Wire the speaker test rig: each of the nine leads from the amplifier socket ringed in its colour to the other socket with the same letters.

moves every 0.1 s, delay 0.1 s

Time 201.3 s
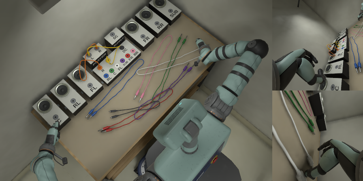C571 R599851446540584536457482589048t513498604i512580605m506537562e633759390 L411800310502587550496550413013t514478590i514443591m505463562e443786207

hold
hold
hold
Rt500502498i501497496
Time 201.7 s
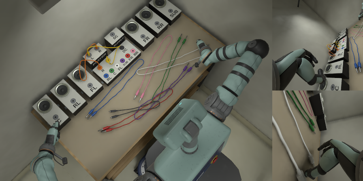C571 R599851445540584536457483589048t513498604i512580605m506537562e634759389 L411800311502587550496550413013t514478590i514443591m505463562e443786207

R501499500499500500500t500506494i501492489
Rt500512487i501489487
R501499500499500499500t500511489i500490490
R502500500499500499500t500510492i501490495
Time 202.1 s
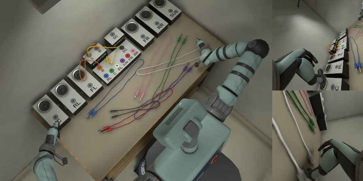C571 R599851446540585535457483589037t513504598i513572596m506537562e634759389 L411800310502587550496550413013t514478590i514443591m505463562e443786207

R501500500499500500500t500509497i501490499
R501499500499500500500t501511499i500495500
R501499500499500499500t500504500i500495500
R501500500498500499500t500501500i500496500
